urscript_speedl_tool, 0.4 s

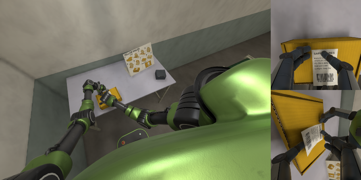R -279 847 401, -32 68 66, -29 -74 61, 50, tips 0 -37 145, 12 30 147, -12 30 147. L -342 874 462, -3 100 7, 94 1 35, 28, tips 0 23 146, 12 -22 147, -12 -22 146. Base. Camera 972, 0 87 50, 100 0 0

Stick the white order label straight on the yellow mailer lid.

speedl(in_tool([-0.001, 0.009, 0.000, 0.06, -0.01, -0.01]), a=5) # right
rq_move(139) # right
set_thumb([0.000, 0.000, 0.003]) # right
set_index([0.000, 0.012, 0.000]) # right
set_middle([0.000, 0.012, 0.000]) # right
speedl(in_tool([0.000, 0.000, 0.000, 0.00, 0.00, 0.00]), a=5) # left
rq_move(198) # left
set_thumb([0.000, 0.000, 0.000]) # left
set_index([0.000, 0.000, 0.000]) # left
set_middle([0.000, 0.000, 0.000]) # left
set_base([0.000, 0.000, 0.000])
